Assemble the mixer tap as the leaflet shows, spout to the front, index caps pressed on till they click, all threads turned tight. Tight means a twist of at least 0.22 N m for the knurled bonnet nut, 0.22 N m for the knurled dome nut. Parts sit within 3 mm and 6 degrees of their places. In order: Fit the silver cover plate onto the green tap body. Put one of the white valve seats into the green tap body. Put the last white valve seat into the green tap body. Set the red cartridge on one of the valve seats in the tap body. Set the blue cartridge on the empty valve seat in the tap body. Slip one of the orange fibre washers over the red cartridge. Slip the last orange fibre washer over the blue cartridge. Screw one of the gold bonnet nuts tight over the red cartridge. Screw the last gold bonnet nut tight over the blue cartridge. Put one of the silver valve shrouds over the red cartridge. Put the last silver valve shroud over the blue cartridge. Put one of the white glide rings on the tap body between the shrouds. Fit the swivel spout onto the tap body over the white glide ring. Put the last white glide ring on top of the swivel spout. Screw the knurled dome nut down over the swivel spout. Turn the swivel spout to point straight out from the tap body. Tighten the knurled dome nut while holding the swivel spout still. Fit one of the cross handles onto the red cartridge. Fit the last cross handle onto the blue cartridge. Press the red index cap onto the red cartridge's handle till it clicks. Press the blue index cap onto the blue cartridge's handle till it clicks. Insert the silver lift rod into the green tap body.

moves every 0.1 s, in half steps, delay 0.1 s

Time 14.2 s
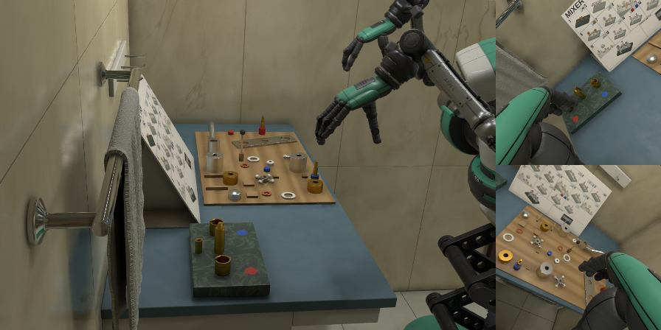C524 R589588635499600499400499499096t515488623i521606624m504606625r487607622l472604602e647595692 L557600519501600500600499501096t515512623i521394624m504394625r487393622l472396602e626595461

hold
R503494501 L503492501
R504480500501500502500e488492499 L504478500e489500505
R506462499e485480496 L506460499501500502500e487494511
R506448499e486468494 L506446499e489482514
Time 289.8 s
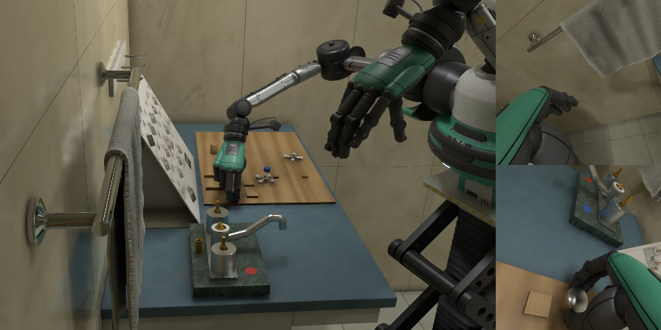C524 R499663576500600500484500401025t515527624i524567625m506567625r490540560l479540554e567586642 L545569432501600500590499544096t515512623i521394624m504394625r487393622l472396602e625577419

R499446498
R499426498t502520494m499490496r499501499l500501498
R499412498
R498408496
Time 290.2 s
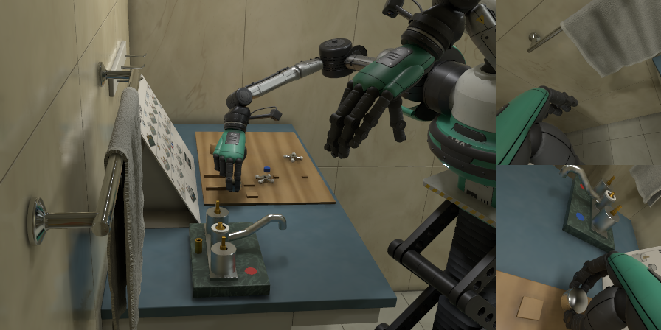C524 R499653576500600500484500401025t515526624i524567625m506567625r490541557l479541552e569585644 L545569432501600500590499544096t515512623i521394624m504394625r487393622l472396602e625577419

R497412479499498498500r500501499
R496422460499494498500
R495444429500484500500
R492464406500476500500
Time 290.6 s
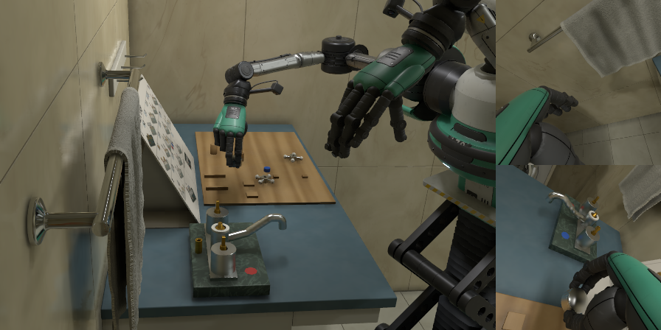C524 R498635572500600500486500401025t515526624i524567625m505567625r490542556l478542551e568583643 L545569432501600500590499544096t515512623i521394624m504394625r487393622l472396602e625577419

R490484392500472500500
R489494390500472500500e432502428
R491498389500472500500e435500420
R491498389500474500500e441502415
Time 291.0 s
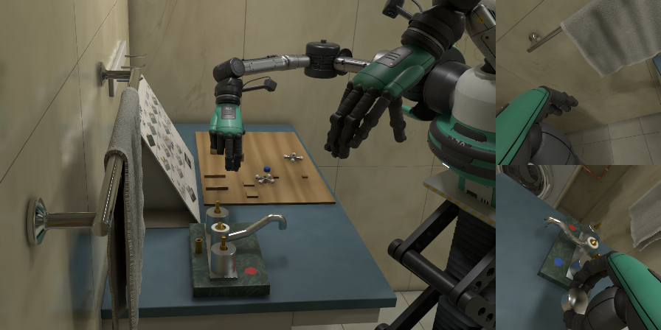C524 R496631551501600500504500400025t515526624i524567625m505567625r490542556l478542551e554585631 L544569432501600500590499544096t515512623i521394624m504394625r487393622l472396602e625577419

R493500388498474501500e444506407
R491498389499474503500e453504403
R492498391499474503500e458502394
R490498392499474503500e465500386
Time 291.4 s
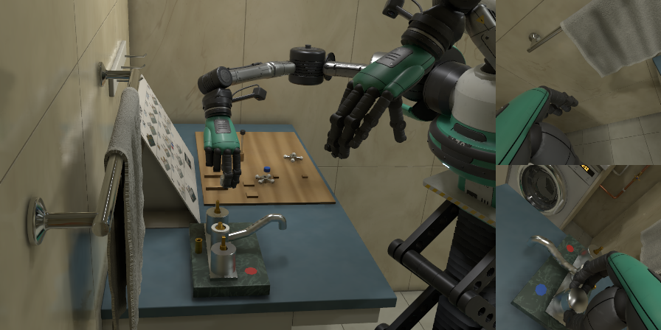C524 R495631528501600500523500403025t515526624i524567625m505567625r490542556l478542551e542585611 L545569432501600500590499544096t515512623i521394624m504394625r487393622l472396602e625577419

R492504395500476500500
R493508408500478500500
R496520440499486503500
R499528474499494503500
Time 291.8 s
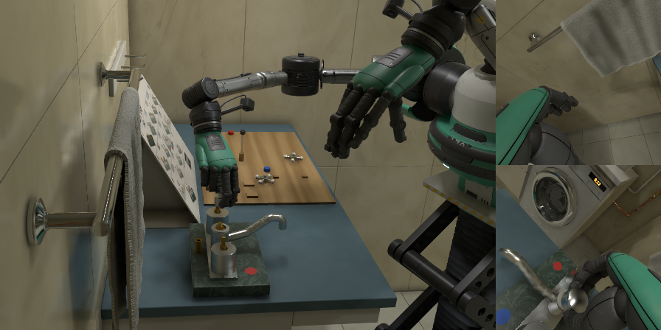C524 R493632506501600500540500409025t515526624i524567625m505567625r490542556l478542551e537586587 L545569432501600500590499544096t515512623i521394624m504394625r487393622l472396602e625577419

R500520496
hold
hold
hold
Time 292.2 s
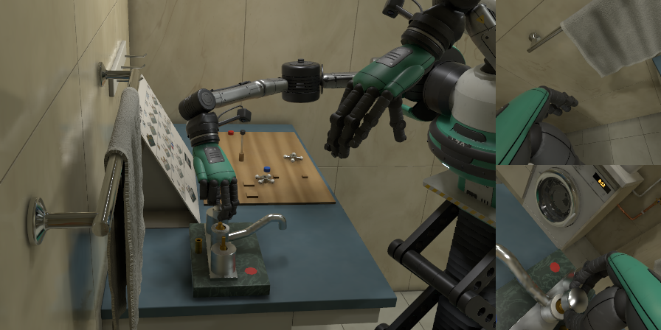C524 R492636503500600500543500410025t515526624i524567625m505567625r490542556l478542551e537588582 L545569432501600500590499544096t515512623i521394624m504394625r487393622l472396602e625577419

R500508500
R500518500
R500520500
R500516500
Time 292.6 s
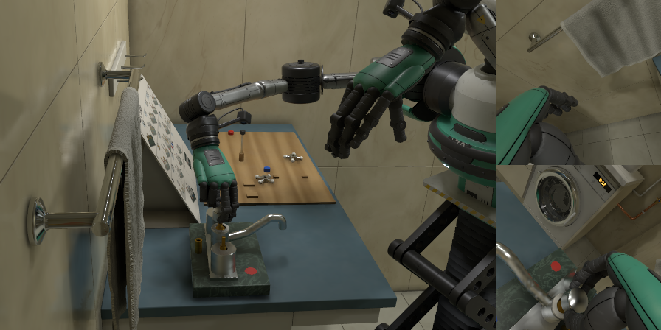C524 R492638503500600500543500410025t515526624i524567625m505567625r490542556l478542551e537589582 L545569432501600500590499544096t515512623i521394624m504394625r487393622l472396602e625577419

R500514500
R503514501
hold
hold
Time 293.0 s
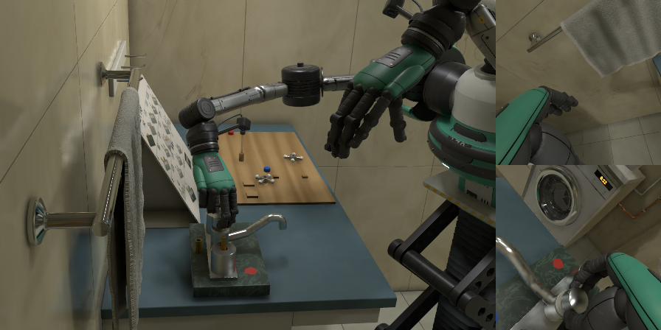C524 R492641503500600500543500410025t515526624i524567625m505567625r490542556l478542551e537590582 L545569432501600500590499544096t515512623i521394624m504394625r487393622l472396602e625577419

hold
hold
R502502499t501519494m501492497r500501499
R502502499500504500500t501517496i498490498m501493498
R502502499500524500500t501516496i498491498e500494529
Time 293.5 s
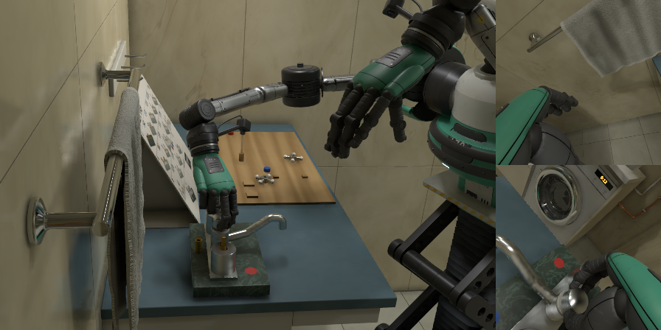C524 R492641503500600500542500409025t515526624i524566625m506566624r490543556l478542551e537590582 L545569432501600500590499544096t515512623i521394624m504394625r487393622l472396602e625577419

R502502499500548500500t501515496i499492498m500494498
R500502500500572500500i499493498m500495498
R501504502500590500500t502515496
R503504501500592500500t502514497m500495499e507466561
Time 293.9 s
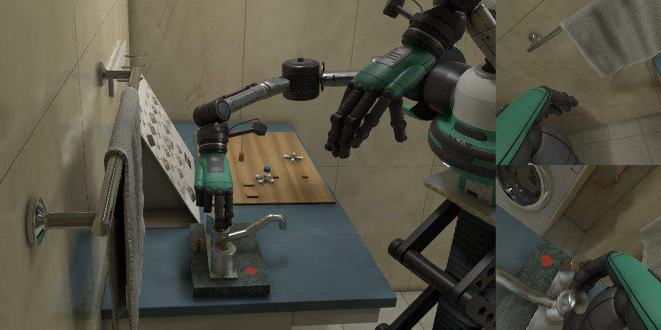C524 R492641503500600500505500400026t514525624i524566625m506566624r490543556l478542551e538589591 L545569432501600500590499544096t515512623i521394624m504394625r487393622l472396602e625577419

R503502501500588500500t503514497
R503504501500586500500
R503504501500584500500m500494498
R503502501501586502500t504513497
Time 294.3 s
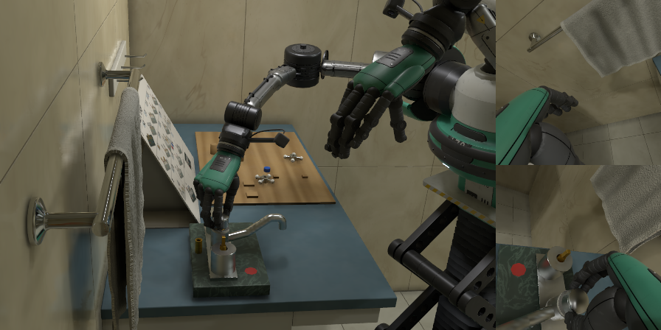C524 R492641503500600500445500417026t513526624i524566625m506567625r490543556l478542551e539582600 L545569432501600500590499544096t515512623i521394624m504394625r487393622l472396602e625577419

R503504501503592501500
R502504499503600501500
R500502500501606502500
R500502500501606502500e493500417
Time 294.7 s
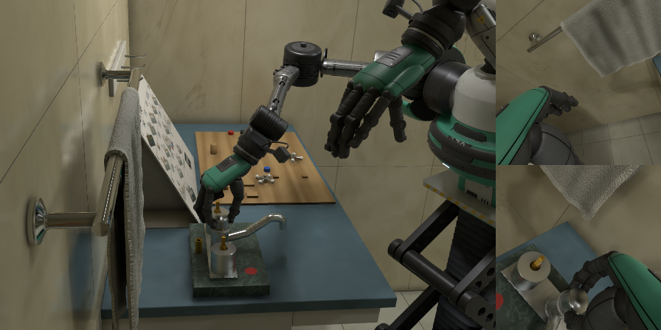C524 R492641503500600500405500469026t514526624i524566625m506568625r490543556l478542551e538580595 L545569432501600500590499544096t515512623i521394624m504394625r487393622l472396602e625577419

R500502500503606501500
R500500500503606501500
R500500500503608501500e511514393
R500500500503602501500
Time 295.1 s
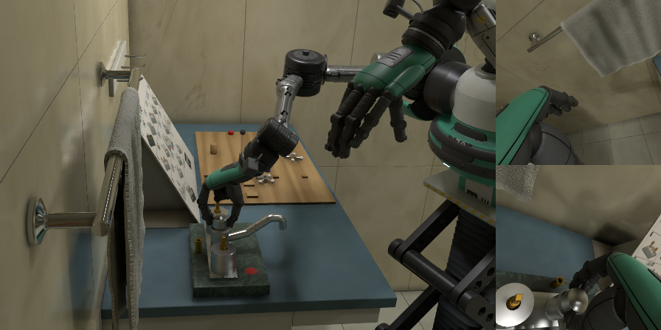C524 R492642503500600499410500543026t515526624i524566625m506567625r490543556l478542551e537581577 L545569432501600500590499544096t515512623i521394624m504394625r487393622l472396602e625577419

R503500501503568501500
R503500501502528499500t504513497
hold
hold
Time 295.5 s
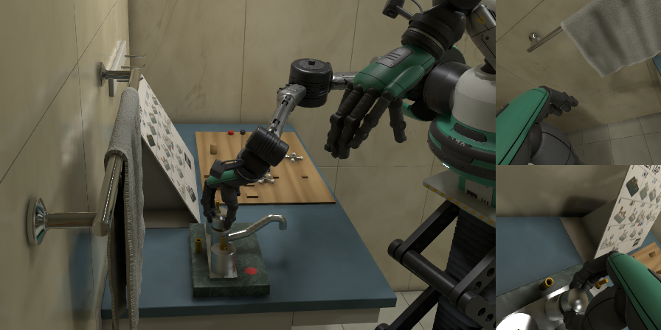C524 R492642503500600500433500574026t515526624i524566625m506567625r490543556l478542551e540583564 L545569432501600500590499544096t515512623i521394624m504394625r487393622l472396602e625577419

Rt502510498i498493499m500496499
R500500500500498500500t500504499i499497499m500498499
R500500500500488500500t499500500i500500499m500501500
R500500500500474500500t499499500i500501500m500501500
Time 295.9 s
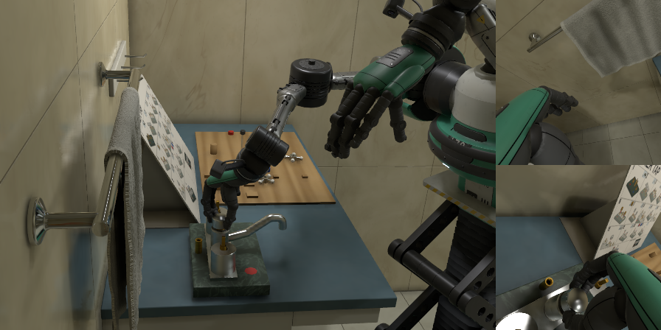C524 R492642503500600500432500573027t516525624i524567625m506567625r490543556l478542551e540583564 L545569432501600500590499544096t515512623i521394624m504394625r487393622l472396602e625577419

R500500500500446500500t499498500i500501500m500502500e489484552
R500500500499418498500t500498500i500502500m500502500
R501500502499402498500t500496500i500503500m500503500
R504500503499400498500t500497500e494490594
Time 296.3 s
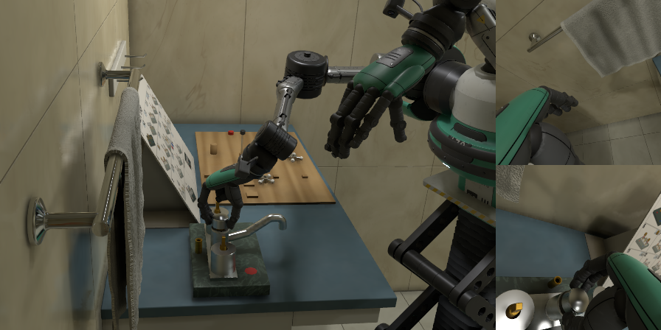C524 R492642502500600500407500537032t516523624i524570625m506570625r490543556l478542551e538581573 L545569432501600500590499544096t515512623i521394624m504394625r487393622l472396602e625577419

R503500501497400499500t500499500i500502500r500499504l500499503
R500498500497400499500r500499503
R500498500497400499500i500501500m500501500r500498506l501498506e509502573
R501498502497402499500r500499504l500499504
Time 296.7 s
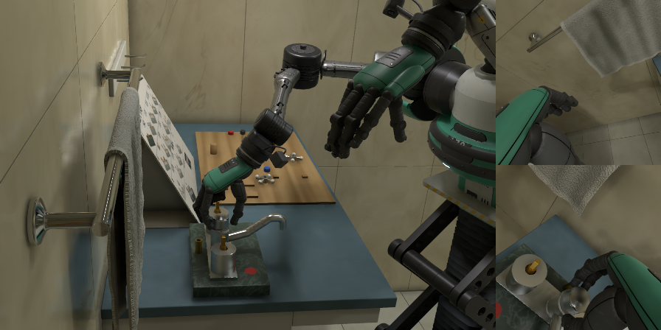C524 R493642503500600501406500466036t516521624i524572625m506572625r490542559l478541553e537580592 L545569432501600500590499544096t515512623i521394624m504394625r487393622l472396602e625577419

R499498503497406499500t499500500l500500503
R498500501497412499500r500500502l500500502
R496498500497416499500r500500502
R496498500497418499500r500500502
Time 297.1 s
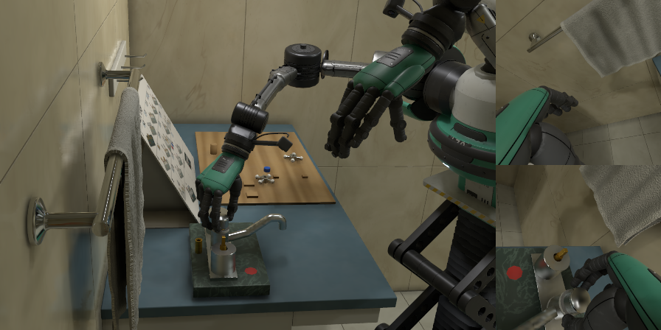C524 R493642503500600501447501415037t515521624i524573625m506573625r490541563l478540558e539582600 L545569432501600500590499544096t515512623i521394624m504394625r487393622l472396602e625577419

R497498499498416501500r500500502l500500501
R500500500500408500500
R500498500499408498500t500504500i500496500m500496500l501499501e492520433
R499498498499424498500t500505500i500495500m500495500
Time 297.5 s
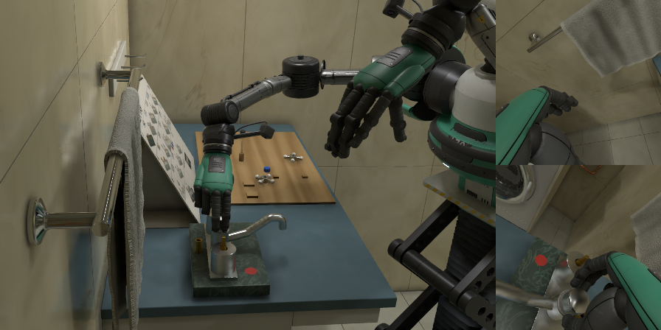C524 R492642503500600500507500400036t515521624i524572625m506573625r490541565l478540559e538588595 L545569432501600500590499544096t515512623i521394624m504394625r487393622l472396602e625577419

R499498498498446501500i500495500
R500500500500470500500t500499500i500496500m500495500
R501500502500494500500t500504499i499499499m500499499
R500500500503524501500t500510498i499498499m500498499r500500498l500501498
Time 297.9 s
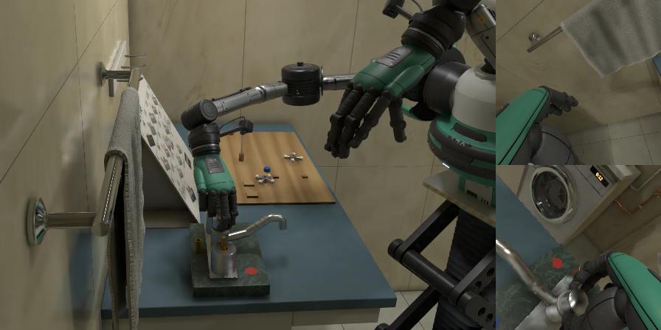C524 R492642503500600499539499408029t516522625i524567625m506567625r490541565l479539559e537590584 L545569432501600500590499544096t515512623i521394624m504394625r487393622l472396602e625577419

R500500500503552501500t501516497i499496499m500496498r500500497l500500497
R501500502500578500500t501514497l501500497e507480574
R501500502498592501500t502514497i499494499m500494498r500500497l501500497
R502500499498590501500i499493498r500500497
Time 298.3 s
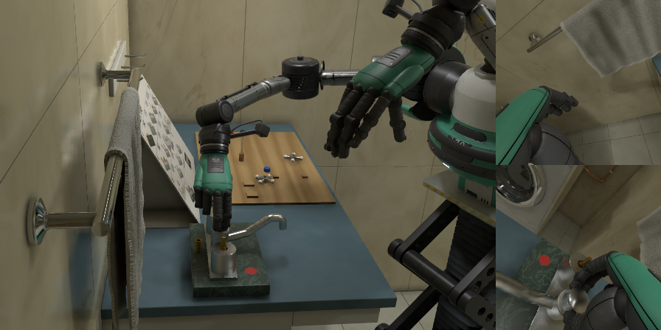C524 R492642503500600500498500400027t515526624i524567625m506568625r490541563l479539556e538588593 L545569432501600500590499544096t515512623i521394624m504394625r487393622l472396602e625577419

R502500499500586500500m500493498l500500498
R502500499500584500500r500500497l500500498
R502500499501584502500
R503500501501586502500r500501497l500501498
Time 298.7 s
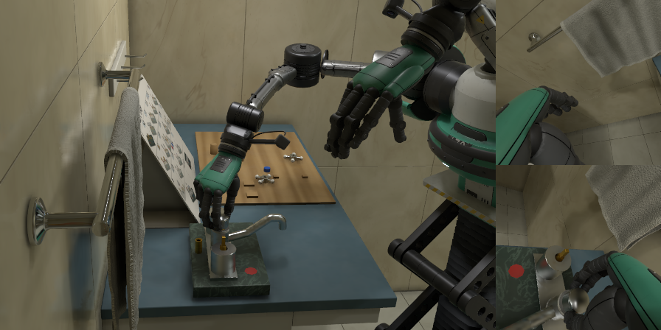C524 R492642503500600500440500420026t514526624i524566625m506568625r490540559l479539553e539582600 L544569432501600500590499544096t515512623i521394624m504394625r487393622l472396602e625577419

R503500501503594501500
R500500500503600501500
R500498500503604501500t504512497r499501499l500501499e490494425
R500498500503606501500
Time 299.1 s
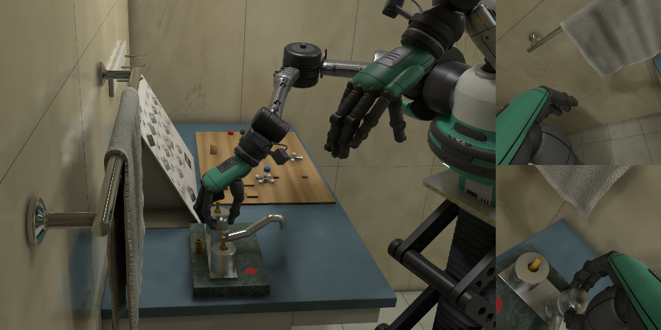C524 R492642503501600499403500474026t515526624i524567625m506568625r490541557l479540552e538580594 L545569432501600500590499544096t515512623i521394624m504394625r487393622l472396602e625577419

R500498500503606501500
R500498500503606501500e506508397
R500496500503606501500r500501499l500501500
R500496500503596501500
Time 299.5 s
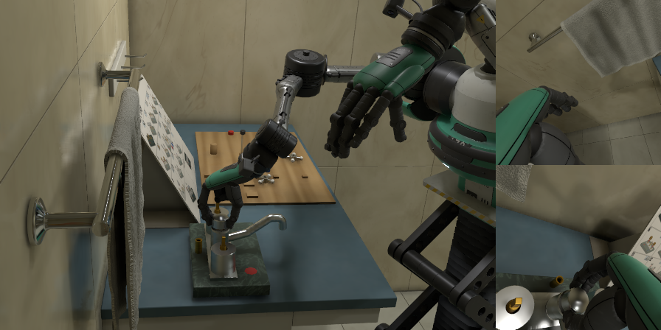C524 R492642503500600499412501548026t516526624i524567625m506568625r490542556l478541551e537581576 L545569432501600500590499544096t515512623i521394624m504394625r487393622l472396602e625577419

R502496499503560501500
R503496501503524501500
hold
Rt502511498i499494499m500494498
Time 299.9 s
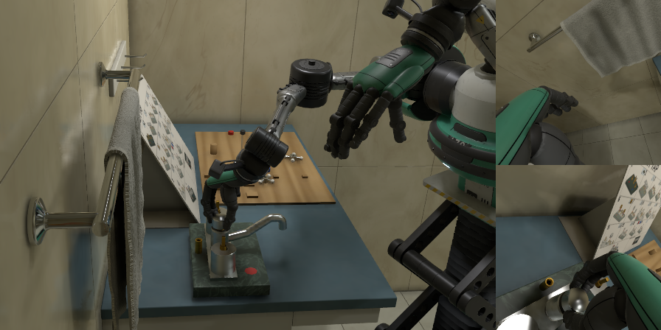C524 R492642503499600500435500576026t516526624i524567625m506568625r490543556l478542551e540583563 L544569432501600500590499544096t515512623i521394624m504394625r487393622l472396602e625577419

Rt501509498i499495499m500495498
hold
R500496500
R500494500
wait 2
Rt501507499i500496499m500496499
R502496499500496500500t500502500i500499500m500499500
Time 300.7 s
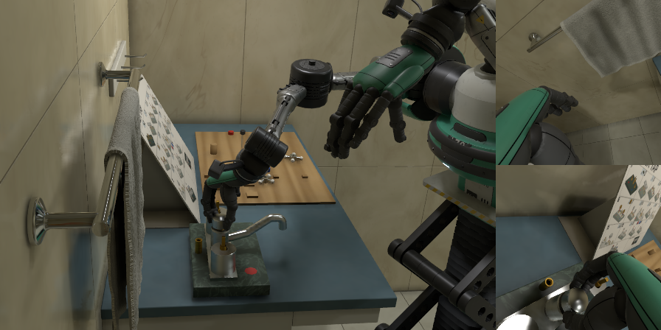C524 R492642503500600500435500576027t516525624i524567625m506568625r490543556l478542551e540583563 L544569432501600500590499544096t515512623i521394624m504394625r487393622l472396602e625577419

R503496501500488500500t500499500i500501500m500501500
R501498502500474500500t500499500i500501500m500501500
R500500500500444500500t500498500i500502500m500502500e488484553
R503500501499418498500t500498500i500503500m500502500
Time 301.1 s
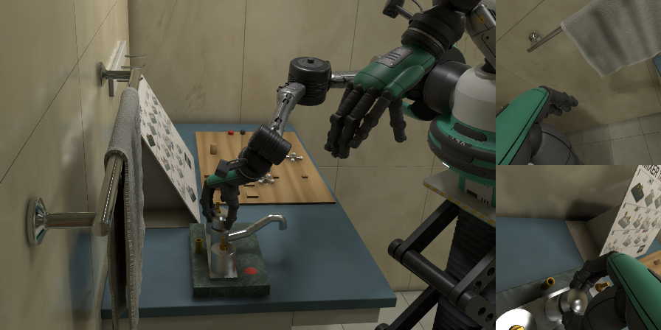C524 R492642503500600500425500566030t516524625i524569625m506569625r490543556l478542551e539583566 L545569432501600500590499544096t515512623i521394624m504394625r487393622l472396602e625577419

R504500503499404498500t500497500m500503500
R502502504499400498500i500502500r500499502l500499502e494488594
R501502502499398498500t499499500r500499504l500499503
R503500501499398498500i500501500r500497505l501498505
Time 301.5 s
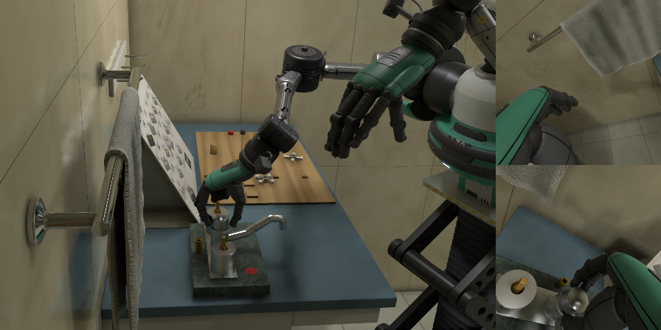C524 R492642503500600500400500503036t516521625i524572625m506572626r490542557l478541552e537580583 L545569432501600500590499544096t515512623i521394624m504394625r487393622l472396602e625577419

R503500501499398498500r500499506l501499503e509502573
R500500500497400499500l501498503
R500498500497406499500r500501503l501499503
R501500502497412499500r500500502
